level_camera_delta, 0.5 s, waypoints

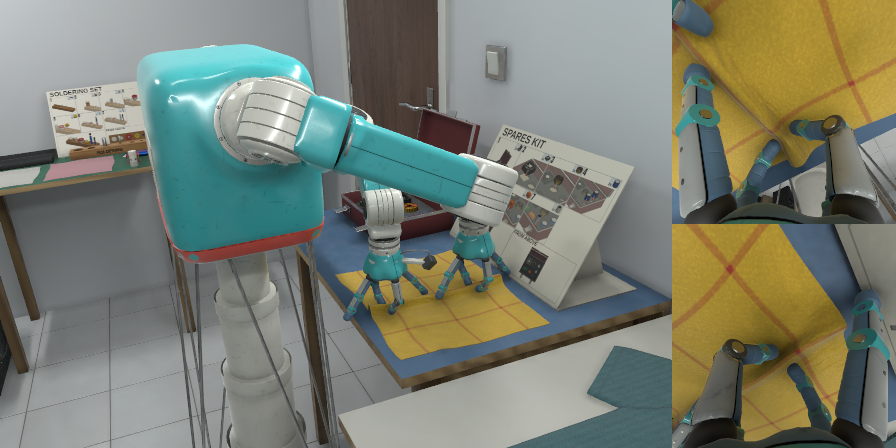R 244 611 1113, 1 100 0, 46 -1 -89, 18, tips 0 -17 119, 89 0 115, 0 14 118, -88 0 115. L 56 611 1051, -1 100 0, 46 0 -89, 19, tips 0 17 119, 91 0 113, 0 -15 119, -89 0 115. Base. Camera 620, -3 37 93, 100 7 0

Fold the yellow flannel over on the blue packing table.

R501499500500500500532t500482506i509500492m500514505r492500494 L500500501500500500507t500502502i496500503m500496503r499500499 B500500500
